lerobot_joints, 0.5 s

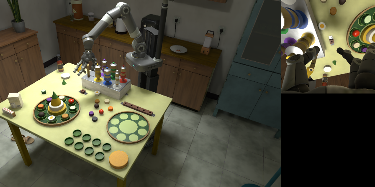R joints 15 21 14 109 -20 56 -26, 573 -27 1112, 5 1 -100, 97 22 6, 56, tips 0 -40 176, 30 124 158, 0 39 179, -30 124 157. Torso joints 871. Base. Camera 1183 1558 2133, -49 -63 -60, -82 56 8
{"j1.pos": 15.2, "j2.pos": 20.6, "j3.pos": 14.0, "j4.pos": 109.3, "j5.pos": -20.4, "j6.pos": 55.7, "j7.pos": -26.1, "grip.pos": 36, "thumb_x.pos": 0.0, "thumb_y.pos": -39.8, "thumb_z.pos": 176.1, "index_x.pos": 30.3, "index_y.pos": 123.6, "index_z.pos": 158.1, "middle_x.pos": 0.0, "middle_y.pos": 39.1, "middle_z.pos": 178.6, "ring_x.pos": -30.3, "ring_y.pos": 123.8, "ring_z.pos": 157.1, "t1.pos": 871.3, "forward.pos": 0.0, "left.pos": 0.0, "turn_left.pos": 0.0}

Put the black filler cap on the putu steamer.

{"j1.pos": -0.7, "j2.pos": 29.6, "j3.pos": 10.2, "j4.pos": 103.7, "j5.pos": -22.0, "j6.pos": 51.0, "j7.pos": 9.4, "grip.pos": 38, "thumb_x.pos": 0.0, "thumb_y.pos": -42.2, "thumb_z.pos": 176.0, "index_x.pos": 30.3, "index_y.pos": 125.3, "index_z.pos": 156.4, "middle_x.pos": 0.0, "middle_y.pos": 39.9, "middle_z.pos": 178.7, "ring_x.pos": -30.3, "ring_y.pos": 124.3, "ring_z.pos": 156.6, "t1.pos": 871.6, "forward.pos": 0.0, "left.pos": 0.0, "turn_left.pos": 0.0}
